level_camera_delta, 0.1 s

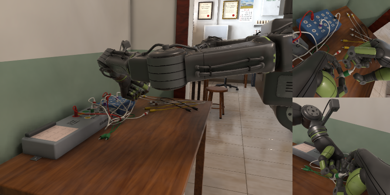R 8 181 942, -42 82 -39, -91 -37 21, 13, tips 17 26 106, 17 66 108, 7 43 74, -10 40 66, -22 39 59. L 8 206 931, 85 51 15, 42 -46 -78, 1, tips 17 -35 106, 20 -56 108, 7 -45 63, -10 -43 56, -22 -42 51. Base. Camera 333, 0 23 97, 100 -1 0

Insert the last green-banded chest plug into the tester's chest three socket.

R496508497501500499498t500501500i500498499m500500500r500500500l501500500 L500499500500500500499t501491496i501509495m500500500r500501500l500500500 B500500500
